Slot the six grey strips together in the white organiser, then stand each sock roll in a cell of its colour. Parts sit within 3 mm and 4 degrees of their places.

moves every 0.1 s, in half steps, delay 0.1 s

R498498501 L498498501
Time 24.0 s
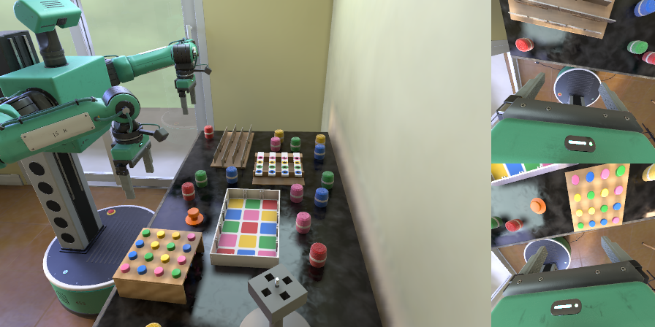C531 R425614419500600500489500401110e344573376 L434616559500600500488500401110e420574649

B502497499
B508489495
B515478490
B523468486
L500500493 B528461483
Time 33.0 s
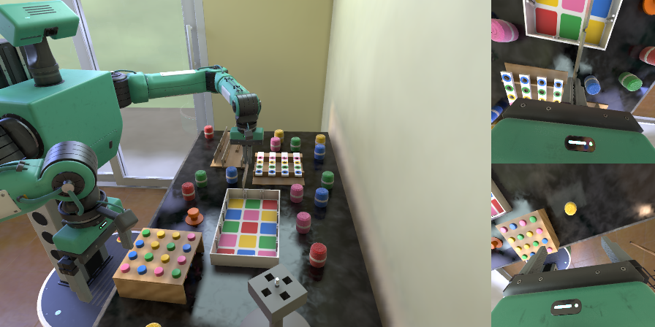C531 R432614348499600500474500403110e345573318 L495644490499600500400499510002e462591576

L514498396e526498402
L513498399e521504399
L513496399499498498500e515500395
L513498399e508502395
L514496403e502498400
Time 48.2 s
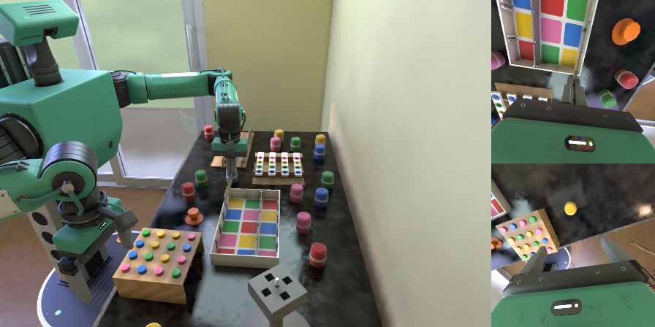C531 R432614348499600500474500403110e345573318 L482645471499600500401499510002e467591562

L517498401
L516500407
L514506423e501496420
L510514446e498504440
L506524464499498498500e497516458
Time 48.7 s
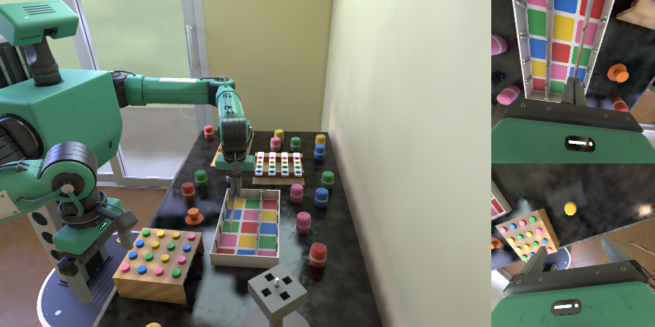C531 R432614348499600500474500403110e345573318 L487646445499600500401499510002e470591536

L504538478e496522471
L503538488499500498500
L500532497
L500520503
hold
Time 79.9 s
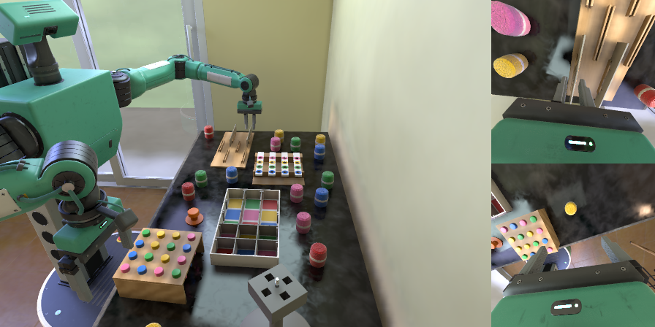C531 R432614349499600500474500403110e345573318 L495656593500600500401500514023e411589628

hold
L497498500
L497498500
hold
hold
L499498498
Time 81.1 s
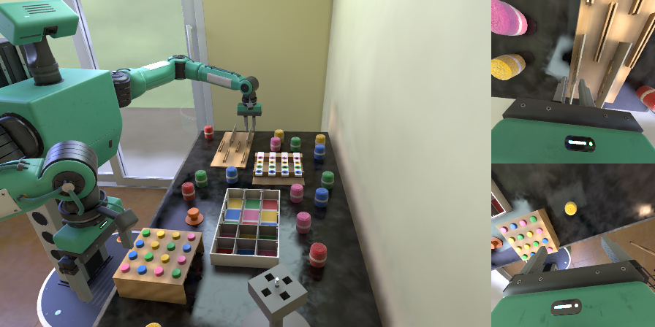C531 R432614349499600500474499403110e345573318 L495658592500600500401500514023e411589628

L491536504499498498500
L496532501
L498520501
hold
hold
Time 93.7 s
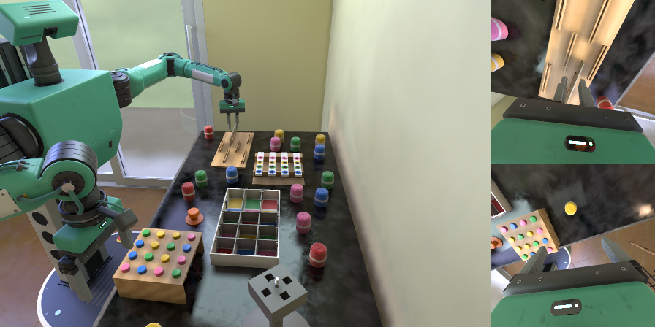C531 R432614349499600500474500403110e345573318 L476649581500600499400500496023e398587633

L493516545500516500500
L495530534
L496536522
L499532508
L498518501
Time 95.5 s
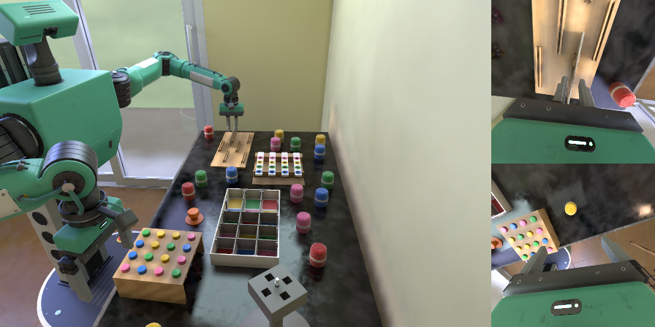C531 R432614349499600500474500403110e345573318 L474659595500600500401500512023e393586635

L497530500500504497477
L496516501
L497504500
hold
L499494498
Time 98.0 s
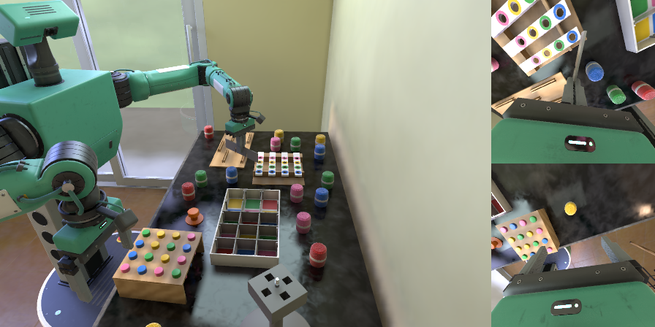C531 R432614348499600500474499403110e345574318 L488645513500600501432500426002e448589599

L516498392499462498500e555498406
L516498392499462498500
L516496392499462498500
L516498392499462498500
L517498397499462498500
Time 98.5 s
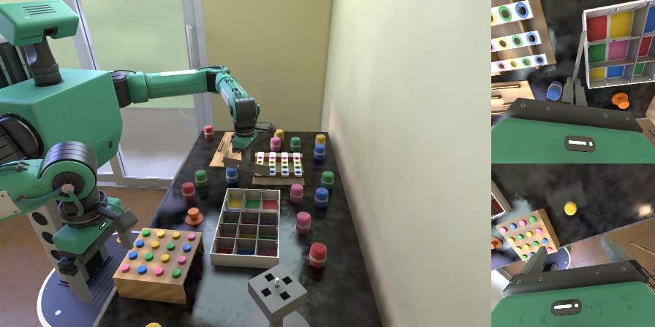C531 R432614348499600500474500403110e345574318 L494645483500600501463501407002e463590573

L515500408499462498500e522500408
L510504431497470500500e515498428
L506512454497480500500
L505526469499490498500
L505536476500496500500
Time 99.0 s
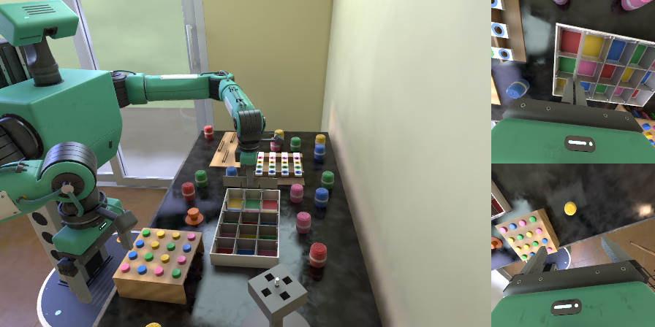C531 R432614348499600500474500403110e345573318 L497647463500600500490500401002e469590552

L502540486
L499536496
L498518501
hold
hold
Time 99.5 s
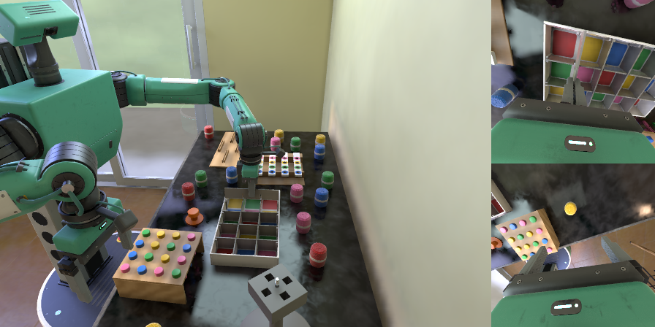C531 R432614348499600500474500403110e345573318 L498656460500600500491500400002e469595547

hold
hold
L498498504
L499498506
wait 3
L500500503
L500502503
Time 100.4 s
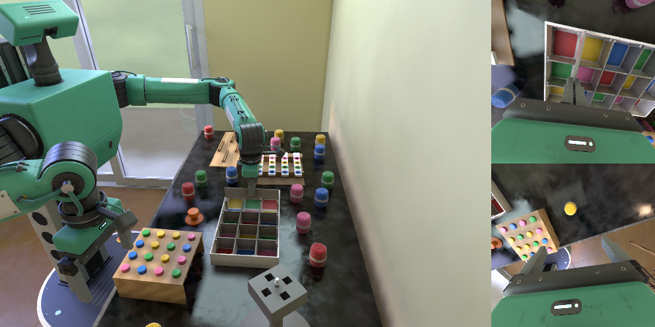C531 R432614348499600500474500403110e345573318 L498656460500600500491500400002e469595548

L500504503
L498506501
L498508501
L498510501
L500510503
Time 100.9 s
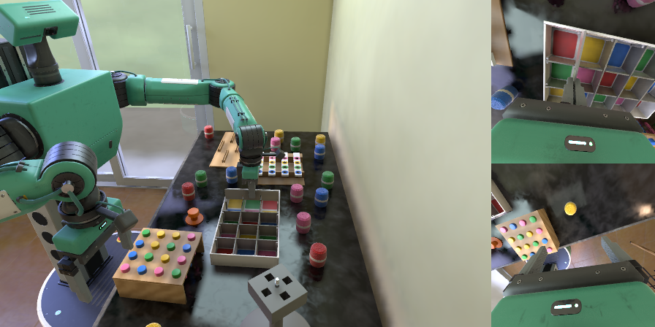C531 R432614348499600500474500403110e345573318 L498657460500600500491500400002e469596548

L500508503
L500506503
hold
hold
hold
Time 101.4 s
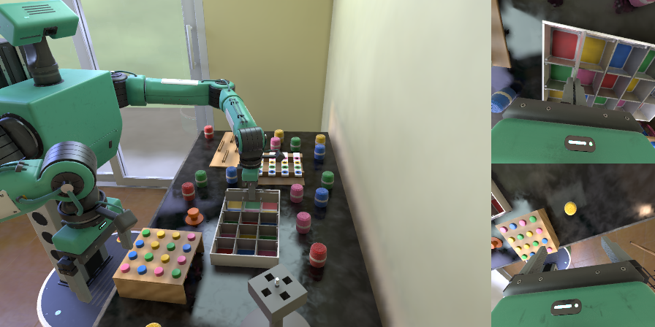C531 R432614348499600500474500403110e345573318 L498659460501600500491500400002e469597548

L497514502
L497526502
L498536501
L498540501
L498536501
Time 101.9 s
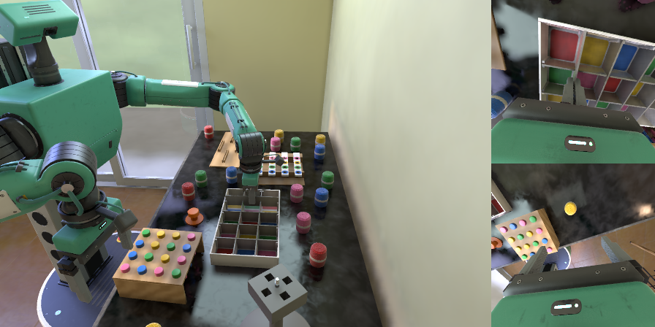C531 R432614348499600500474500403110e345573318 L498664460500600500491500400002e469599548

L498530501e498512497
L498520501e499504496
L500518503
hold
hold
L500508503
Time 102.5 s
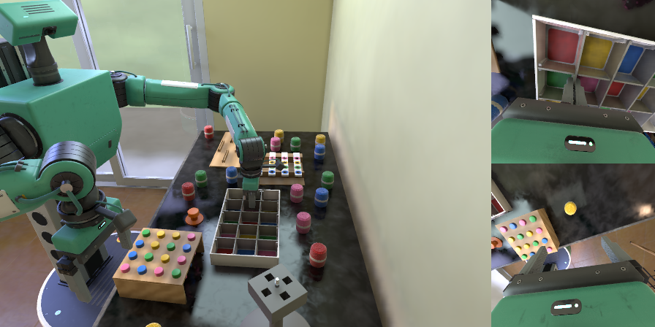C531 R431614348500600500474500403110e345573318 L498668460500600500491500400002e468601547

L500500503500500500521
L498498501
hold
hold
L497492502
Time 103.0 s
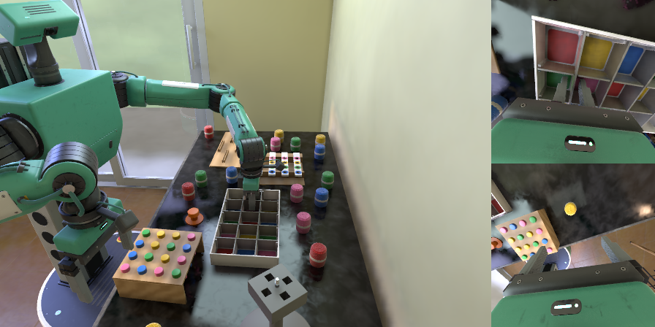C531 R432614348499600500474500403110e345573318 L498668460500600500491500400023e469601547

L498472504
L501446504
L505426511
L515424524499500498540
L531444547498500494500e499468533
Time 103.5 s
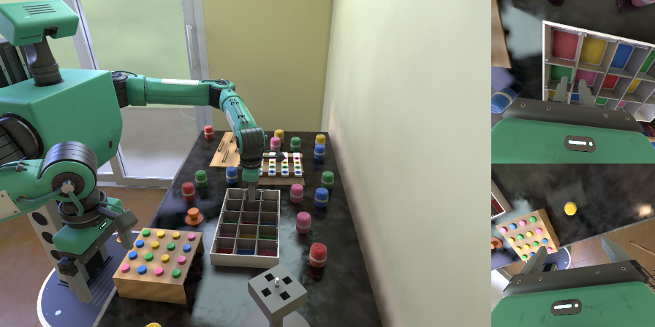C531 R432614348499600500474500403110e345573318 L498657461500600500491500400023e469596549

L548466566499500488500e493478552
L560484583498500487500e491488559
L563496588499500488500e488494558
L564498589499500488500
L563498588498500487500
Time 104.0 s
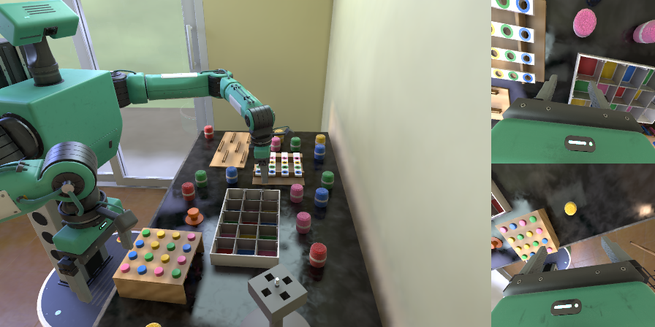C531 R432614348499600500474500403110e345573318 L512649480509600499491500400063e466591563

L564498589499500486500
L564498589498500487500e484498546
L565498586498500487500e481498546
L564498589498500487500e484502539
L563498588499500486500e483500537
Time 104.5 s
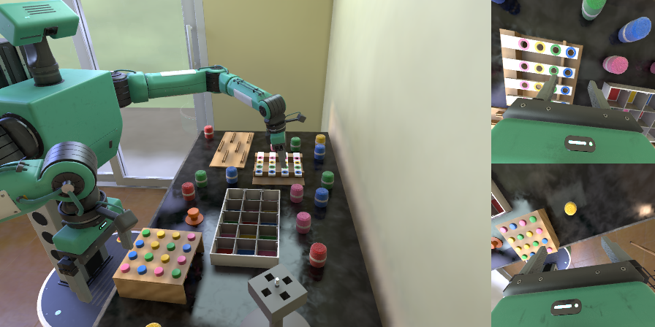C531 R432614348499600500474500403110e345573318 L529649504521598498490500400063e461591578

L562498586499500486500
L563496588499500486500
L566496588498498484500
L565502586497498482500
L563502588497500482500e490508517
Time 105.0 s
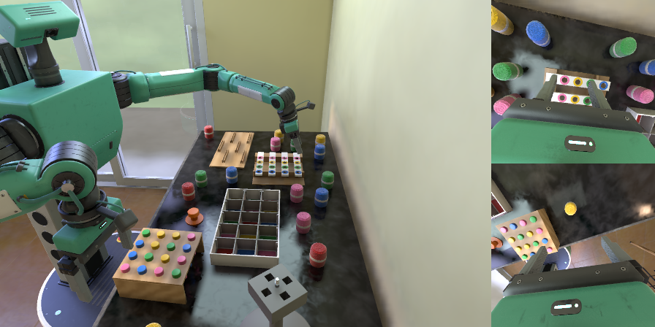C531 R432614348499600500474500403110e345574318 L547649528534594497491500400063e456592588

L563502588499500486500e494504509
L563504588499500488500e502504499
L565506586499500488500
L563502583499500488500
L557506582497500490500
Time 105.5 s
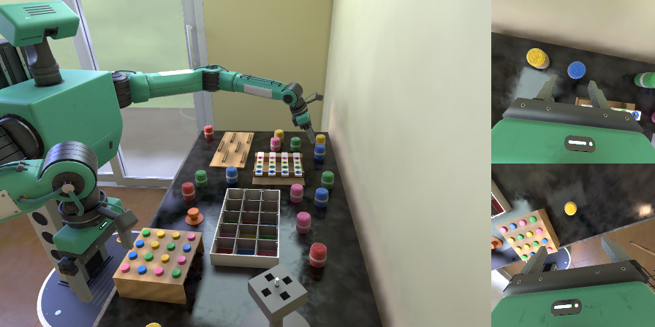C531 R432614348499600500474500403110e345574318 L565650553546589496490500400063e454594591

L554506575497500490500
L541506557500500490500
L527502537
L511500519500498497500
hold
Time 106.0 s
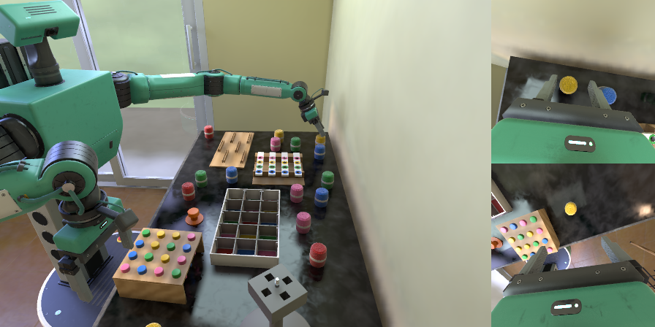C531 R432614349499600500474499403110e345574318 L577652571552585495490500400063e457597586

hold
hold
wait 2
L499498498
L498496497
hold
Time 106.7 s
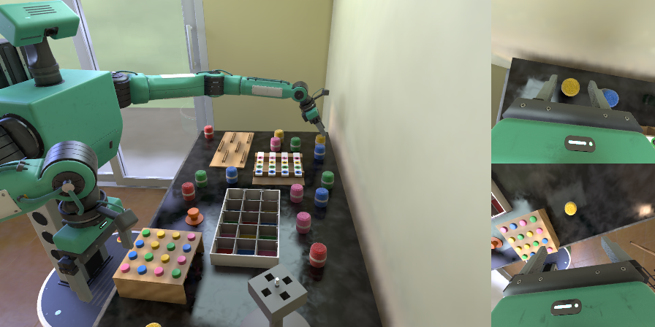C531 R432614349499600500474500403110e345574318 L578653571553585495491500400063e457598585

hold
hold
L497516502
L497532502
L497536502e503514488
L497530502e502512489
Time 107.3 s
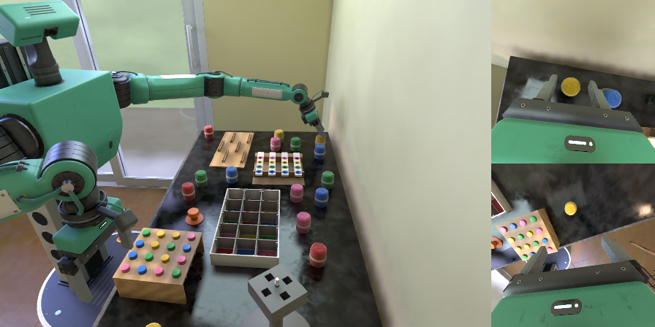C531 R432614349499600500474500403110e345574318 L578656571553585495491500400063e457599585

L495516504e504506492
hold
hold
L497496500500500500475
hold
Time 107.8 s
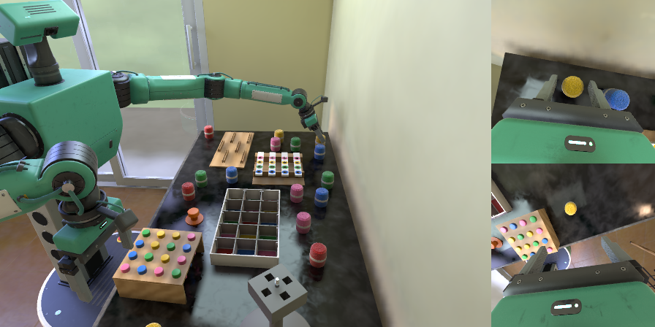C531 R432614349499600500474500403110e345573318 L577661572553585495491500400063e457600585

hold
hold
L497494500
L497470500500500500495
L497442500
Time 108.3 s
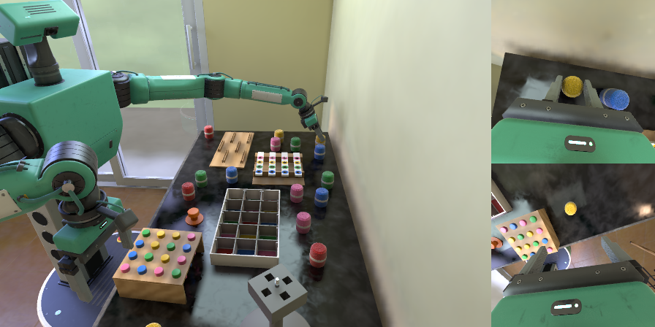C531 R432614349499600500474500403110e345573318 L577660572552585495491500400043e457600585

L496424498
L493416493
L482424476
L472436454
L460462430e490480517
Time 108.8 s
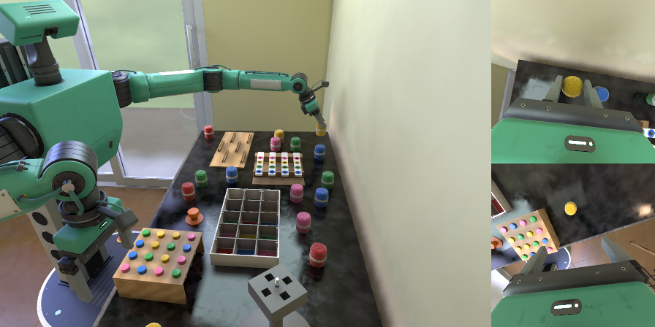C531 R432614349499600500474500403110e345573318 L576642569552585495491500400043e456592589

L451486415e491486514
L445496404e497492507
Re503498500 L445500404
L445500407
L445498407
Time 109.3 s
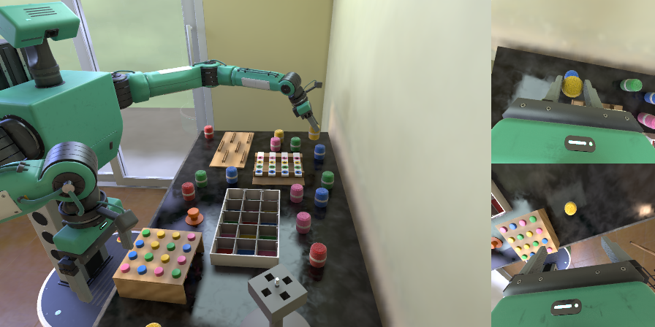C531 R432614348499600500474500403110e345574318 L564637546553585496491500400043e453588593

L445502407
L445498404
L445498404
L446498405500502500500
L445498407
